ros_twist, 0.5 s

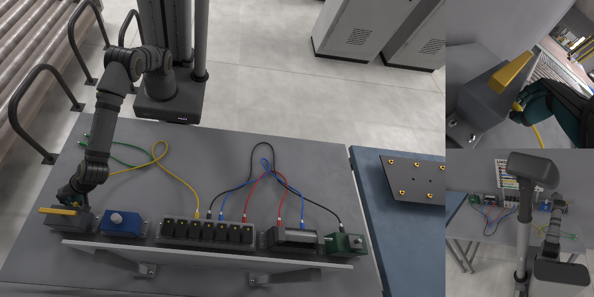R 600 -161 52, 14 0 -99, -1 -100 0, 15, tips 12 26 104, 19 54 105, 4 54 105. Base. Camera 805 241 825, -52 6 -85, -6 99 11

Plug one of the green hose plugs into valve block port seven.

twist: {linear: {x: -0.054, y: 0.000, z: 0.022}, angular: {x: 0.00, y: 0.00, z: 0.00}}
gripper: {position: 0.030}
thumb: {thumb_x: 0.001, thumb_y: -0.014, thumb_z: 0.000}
index: {index_x: 0.002, index_y: 0.008, index_z: 0.000}
middle: {middle_x: 0.002, middle_y: 0.011, middle_z: 0.000}
cmd_vel: {linear: {x: 0.000, y: 0.000}, angular: {z: 0.000}}
